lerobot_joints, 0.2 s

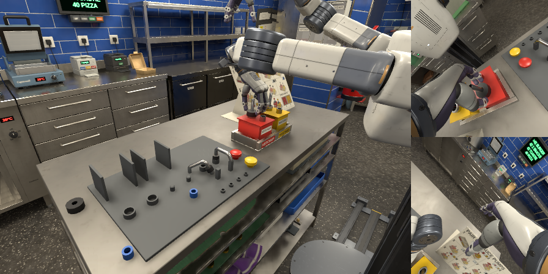R joints 113 24 -68 72 -107 101 -136, 623 -126 445, 0 0 -100, 100 0 0, 96, tips 15 -12 123, 21 106 124, 4 106 125, -13 107 122, -28 104 102. L joints 98 6 -102 67 128 -109 -131, 489 16 136, 1 0 -100, 97 -25 1, 41, tips 15 -19 124, 24 -74 125, 6 -75 125, -10 -43 56, -22 -42 50. Torso joints 660. Base. Camera 233 792 421, 46 -77 -45, -86 -51 0
{"right_j1.pos": 113.2, "right_j2.pos": 23.9, "right_j3.pos": -68.3, "right_j4.pos": 72.1, "right_j5.pos": -107.2, "right_j6.pos": 100.9, "right_j7.pos": -135.9, "right_grip.pos": 100, "right_thumb_x.pos": 14.9, "right_thumb_y.pos": -12.0, "right_thumb_z.pos": 123.1, "right_index_x.pos": 21.1, "right_index_y.pos": 105.6, "right_index_z.pos": 124.2, "right_middle_x.pos": 3.9, "right_middle_y.pos": 106.3, "right_middle_z.pos": 125.3, "right_ring_x.pos": -12.5, "right_ring_y.pos": 106.7, "right_ring_z.pos": 121.6, "right_little_x.pos": -28.1, "right_little_y.pos": 104.4, "right_little_z.pos": 102.2, "left_j1.pos": 98.1, "left_j2.pos": 6.1, "left_j3.pos": -101.5, "left_j4.pos": 67.4, "left_j5.pos": 128.2, "left_j6.pos": -108.8, "left_j7.pos": -131.5, "left_grip.pos": 42, "left_thumb_x.pos": 15.2, "left_thumb_y.pos": -18.9, "left_thumb_z.pos": 123.9, "left_index_x.pos": 24.1, "left_index_y.pos": -74.3, "left_index_z.pos": 125.3, "left_middle_x.pos": 6.4, "left_middle_y.pos": -75.0, "left_middle_z.pos": 124.6, "left_ring_x.pos": -10.1, "left_ring_y.pos": -43.3, "left_ring_z.pos": 55.7, "left_little_x.pos": -21.9, "left_little_y.pos": -42.0, "left_little_z.pos": 50.5, "t1.pos": 659.8, "forward.pos": 0.0, "left.pos": 0.0, "turn_left.pos": 0.0}

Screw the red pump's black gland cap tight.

{"right_j1.pos": 113.2, "right_j2.pos": 23.9, "right_j3.pos": -68.3, "right_j4.pos": 72.1, "right_j5.pos": -107.2, "right_j6.pos": 100.9, "right_j7.pos": -135.9, "right_grip.pos": 100, "right_thumb_x.pos": 14.9, "right_thumb_y.pos": -12.0, "right_thumb_z.pos": 123.1, "right_index_x.pos": 21.1, "right_index_y.pos": 105.6, "right_index_z.pos": 124.3, "right_middle_x.pos": 3.9, "right_middle_y.pos": 106.3, "right_middle_z.pos": 125.3, "right_ring_x.pos": -12.6, "right_ring_y.pos": 106.7, "right_ring_z.pos": 121.6, "right_little_x.pos": -28.1, "right_little_y.pos": 104.4, "right_little_z.pos": 102.2, "left_j1.pos": 98.4, "left_j2.pos": 13.9, "left_j3.pos": -100.9, "left_j4.pos": 72.7, "left_j5.pos": 135.1, "left_j6.pos": -95.2, "left_j7.pos": -107.8, "left_grip.pos": 50, "left_thumb_x.pos": 15.2, "left_thumb_y.pos": -14.9, "left_thumb_z.pos": 123.9, "left_index_x.pos": 24.2, "left_index_y.pos": -78.9, "left_index_z.pos": 125.3, "left_middle_x.pos": 6.4, "left_middle_y.pos": -77.8, "left_middle_z.pos": 124.5, "left_ring_x.pos": -10.0, "left_ring_y.pos": -41.0, "left_ring_z.pos": 61.5, "left_little_x.pos": -21.4, "left_little_y.pos": -40.3, "left_little_z.pos": 55.2, "t1.pos": 659.5, "forward.pos": 0.0, "left.pos": -0.1, "turn_left.pos": 0.0}
